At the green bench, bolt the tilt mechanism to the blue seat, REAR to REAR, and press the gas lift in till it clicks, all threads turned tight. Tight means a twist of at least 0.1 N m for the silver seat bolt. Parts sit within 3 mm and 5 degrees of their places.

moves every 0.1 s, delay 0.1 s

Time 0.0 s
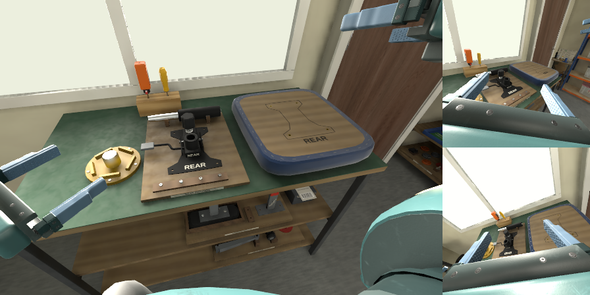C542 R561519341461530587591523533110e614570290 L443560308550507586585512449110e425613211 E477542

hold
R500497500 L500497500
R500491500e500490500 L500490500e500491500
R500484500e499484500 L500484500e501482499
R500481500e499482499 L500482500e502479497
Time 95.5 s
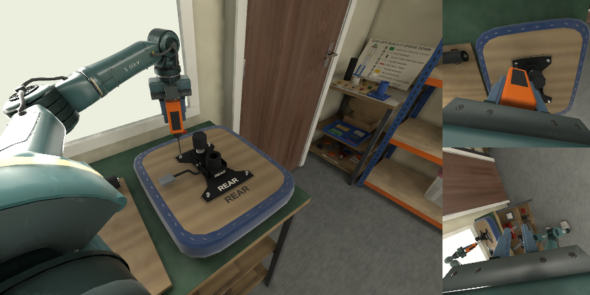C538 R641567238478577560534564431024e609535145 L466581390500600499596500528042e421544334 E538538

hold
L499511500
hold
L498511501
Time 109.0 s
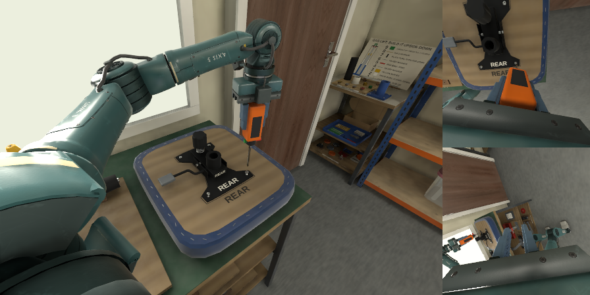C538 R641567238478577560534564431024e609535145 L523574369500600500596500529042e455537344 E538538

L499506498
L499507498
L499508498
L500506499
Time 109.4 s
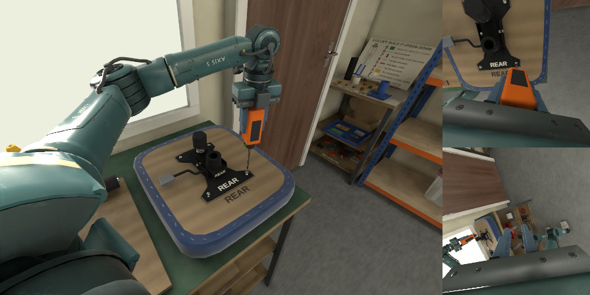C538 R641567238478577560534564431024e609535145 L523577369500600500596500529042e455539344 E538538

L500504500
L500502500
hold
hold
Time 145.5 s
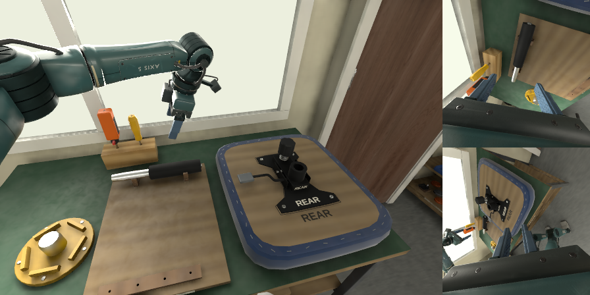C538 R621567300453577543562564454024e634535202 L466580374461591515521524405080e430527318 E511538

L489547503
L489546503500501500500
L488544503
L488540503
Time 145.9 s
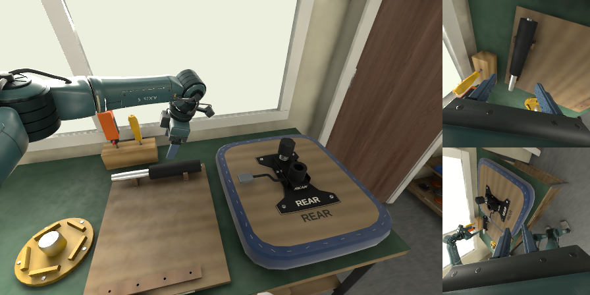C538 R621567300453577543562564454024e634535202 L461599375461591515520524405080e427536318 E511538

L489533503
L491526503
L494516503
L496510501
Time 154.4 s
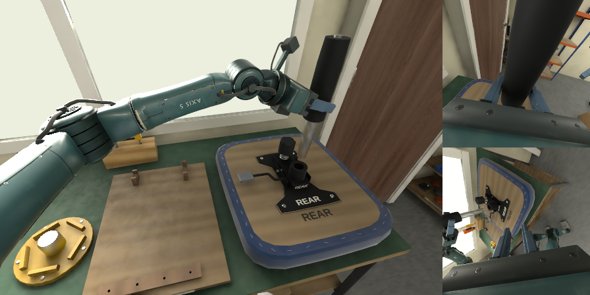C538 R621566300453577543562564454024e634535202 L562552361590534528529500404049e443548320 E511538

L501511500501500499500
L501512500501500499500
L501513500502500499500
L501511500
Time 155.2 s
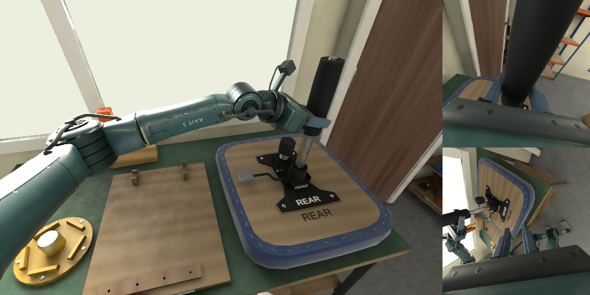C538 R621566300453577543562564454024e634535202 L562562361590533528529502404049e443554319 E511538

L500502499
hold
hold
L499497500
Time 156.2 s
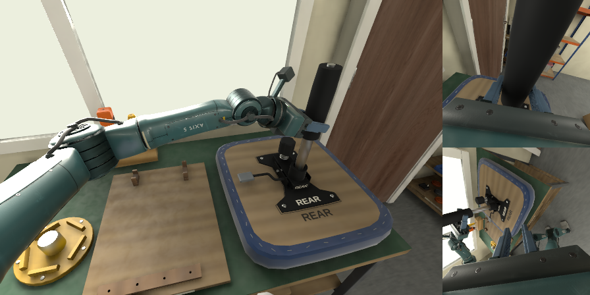C538 R621566300453577543562564454024e634535202 L563566361590533528529502404049e444556318 E511538

L499513499
L499510499e499504498
L500508499e500501499
L500506499
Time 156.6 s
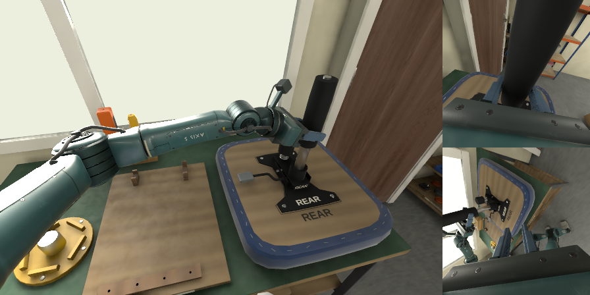C538 R621567300453577543562564454024e634535202 L562572361590533529529502404049e443559318 E511538

L500509499
L500511499
hold
hold
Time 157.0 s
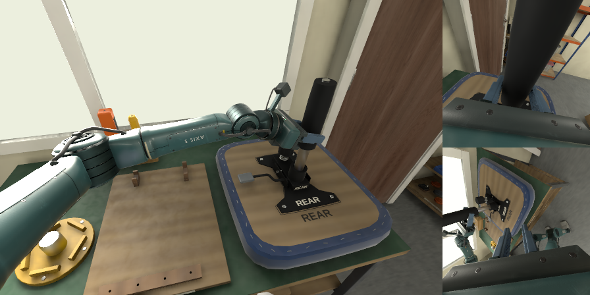C538 R621567300453577544562564454024e635535203 L563573361590532529530502405049e443560318 E511538

hold
L501515500
L501517500
L500518500
hold
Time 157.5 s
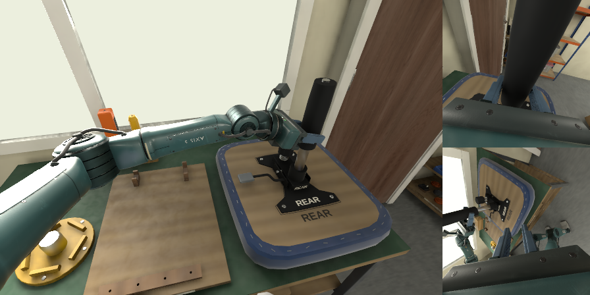C538 R621567300453577543562564454024e634535203 L563573362591530528529501404050e443560318 E511538

hold
hold
L500514497
L499510497
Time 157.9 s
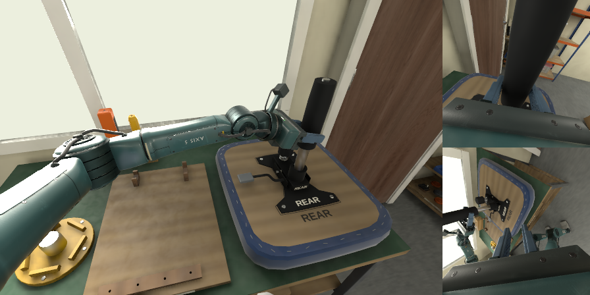C538 R621567300453577544562564454024e634535203 L563573362591529528529501404049e444560318 E511538

L499506497
L499501497
L499497497
L500494497
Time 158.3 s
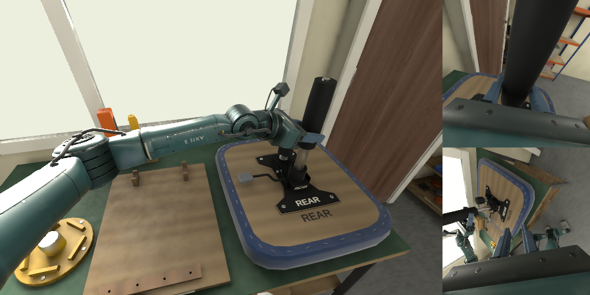C538 R621567300453577543562564454024e634535202 L562573361591531529530501405049e443560317 E511538

L500493497
hold
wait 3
L500497497
L500502497501501500531
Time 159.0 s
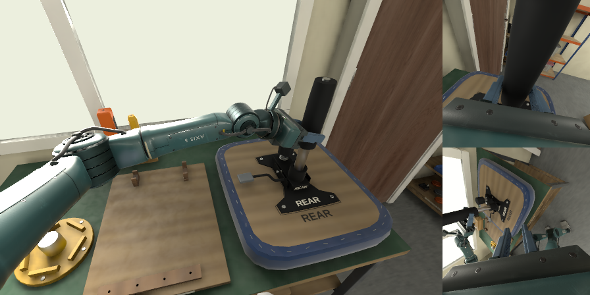C539 R621567300453577543562564454024e634535202 L562573361590532529530501405049e443560317 E511538

hold
L499505499
L499503501500500501500
L500502500
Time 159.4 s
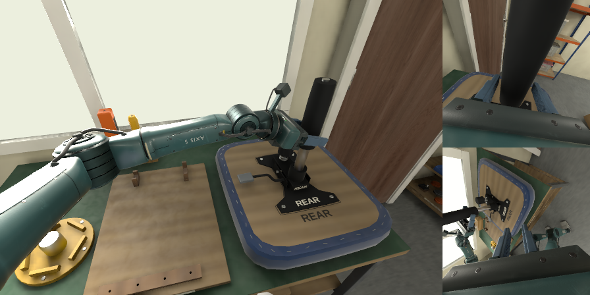C538 R621567300453577543562564454024e634535202 L563573361590532528529502404077e443560318 E511538

hold
L500500499
L496499499
L490496497
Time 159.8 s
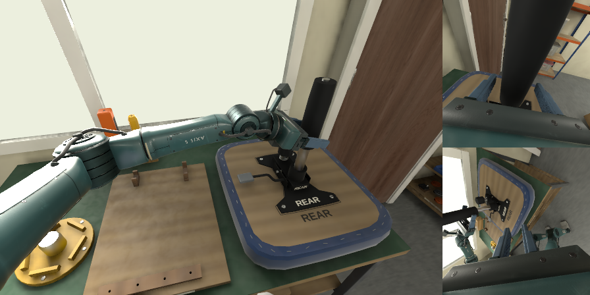C538 R621567300453577543562564454024e634535202 L563573361590532528529502404080e443560318 E511538

L481492495
L474488492
L466484490
L462482488
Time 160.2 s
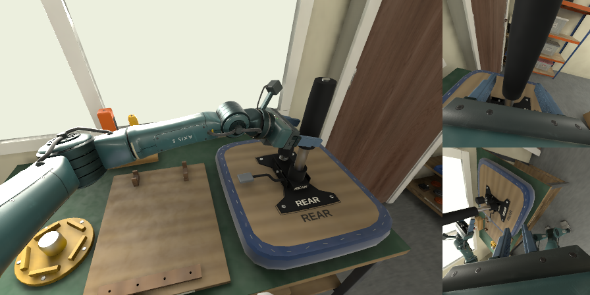C538 R621567300453577543562564454024e634535202 L556570359590532528529502404080e436559317 E511538

L464483489e464489493
L470487490
L479491493
L487494495
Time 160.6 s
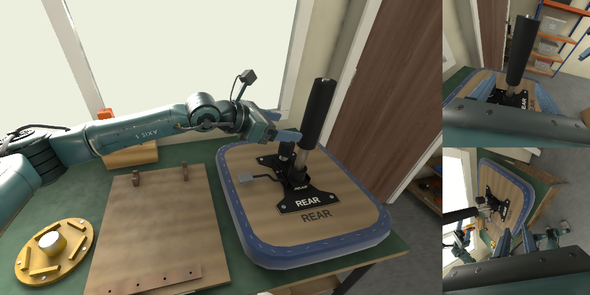C538 R621567300453577543562564454024e634535202 L540563354590532529530502404080e419556314 E511538

hold
hold
L500500500
hold
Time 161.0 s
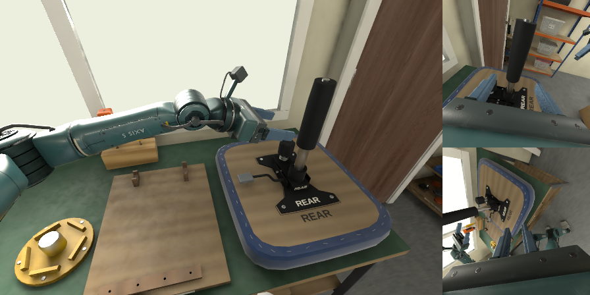C538 R621567300453577543562564454024e634535202 L537562353590533528529502404080e418555313 E511538

hold
hold
hold
hold
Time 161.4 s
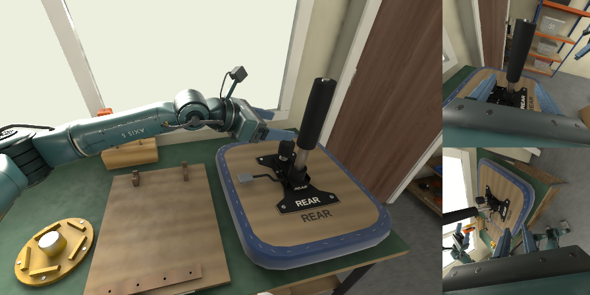C538 R621567300453577543562564454024e634535202 L537562353590532528529502404080e418555313 E511538

hold
hold
hold
hold
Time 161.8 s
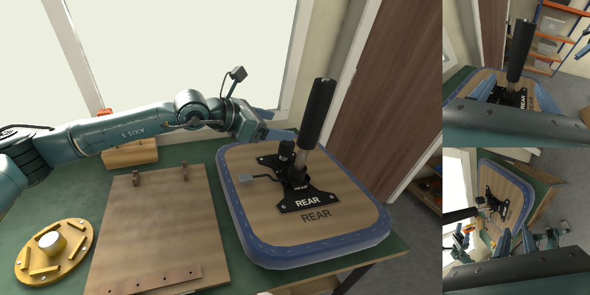C538 R621567300453577543562564454024e634535202 L537562353590532528529502404080e418555313 E511538

done
